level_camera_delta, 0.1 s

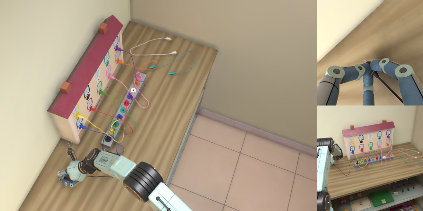R -351 1583 515, -67 74 -7, 74 67 8, 3, tips 0 -7 143, 11 3 144, -11 2 145. Base. Camera 2420, 4 87 49, 100 -4 0

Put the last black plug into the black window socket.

R500499500500500500509t500513491i471489479m528489479 B500500500
